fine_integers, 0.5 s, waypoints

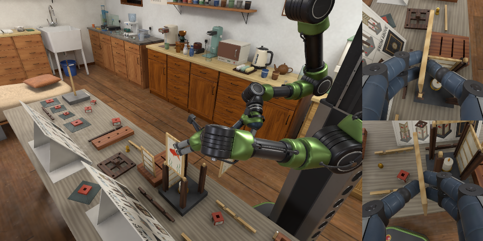R 374 -113 279, 74 24 -63, 33 -94 4, 0, tips 0 -10 145, 12 7 147, -12 8 146. L 616 -103 334, 36 -66 -66, -89 -45 -5, 0, tips 0 10 144, 12 -6 146, -12 -7 146. Base. Camera 839 407 795, -33 -77 -54, -93 37 4
37383,-11308,27914,-26961,-4910,-12986,16,0,-958,14491,1152,739,14663,-1151,796,14607,61640,-10304,33368,21518,-13654,10143,21,0,1047,14435,1152,-647,14631,-1151,-723,14577,0,0,0

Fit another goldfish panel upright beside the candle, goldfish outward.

37394,-11300,27912,-26963,-4911,-12984,0,0,662,13689,1152,-1036,13772,-1152,-683,13914,61652,-10337,32081,21515,-13655,10143,11,0,-554,13641,1152,873,13909,-1152,568,13987,-6,4,0
